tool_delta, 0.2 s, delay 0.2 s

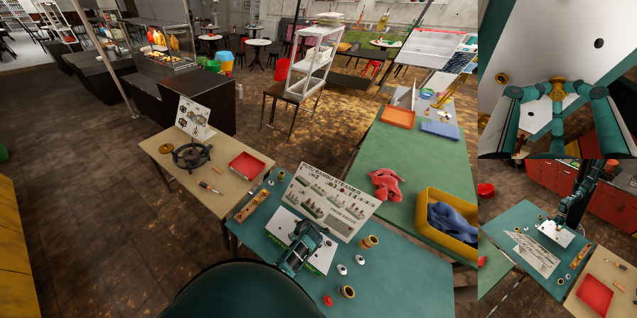R 300 854 264, 0 100 0, -51 0 -86, 25, tips 0 -19 151, 17 10 151, -19 11 152. Base. Camera 971, 0 72 69, 100 0 0

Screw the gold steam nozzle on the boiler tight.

R498500499500500501504t500498500i502501501m497501500 B500500500
